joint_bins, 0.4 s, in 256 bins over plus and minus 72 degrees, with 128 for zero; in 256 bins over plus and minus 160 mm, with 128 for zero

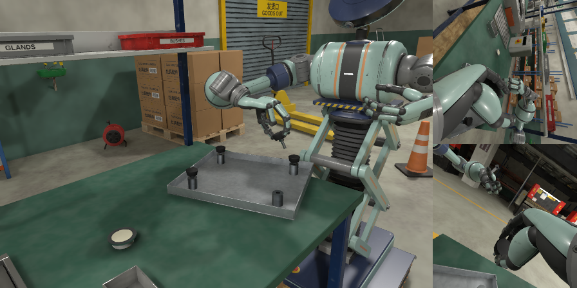R joints 72 29 -58 82 118 -67 -49, 555 1 207, -9 44 -89, -3 89 45, 30, tips 16 24 124, 24 68 125, 6 69 125, -10 43 56. L joints -19 80 20 134 141 -23 66, 420 192 310, 0 -97 26, -85 14 52, 43, tips 15 -18 124, 24 -76 126, 6 -76 126, -10 -40 66. Torso joints 259. Camera 1222 446 459, -65 -68 -33, -71 70 -4

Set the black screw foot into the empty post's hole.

138 114 116 109 114 115 120 40 128 128 128 128 128 128 128 128 128 128 128 128 127 127 129 128 127 128 129 115 128 128 128 128 128 128 128 128 128 128 128 128 128
